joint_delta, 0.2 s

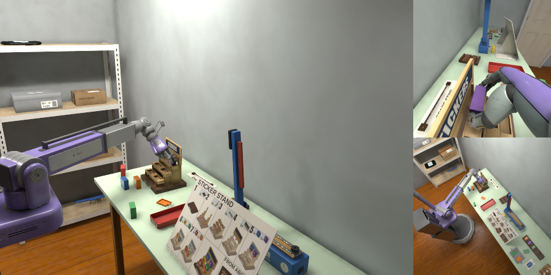R joints -24 91 179 -46 -91 137, 745 135 158, 52 -9 -85, -23 -97 -3, 57, tips 16 9 123, 24 80 123, 7 82 123, -7 29 64, -17 31 56. Torso joints 616. Base. Camera -38 -1244 797, 56 76 -31, 81 -59 1

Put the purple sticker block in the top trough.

R500500500500500500513t500495499i500508500m500506500r499501507l500500505 B500500500
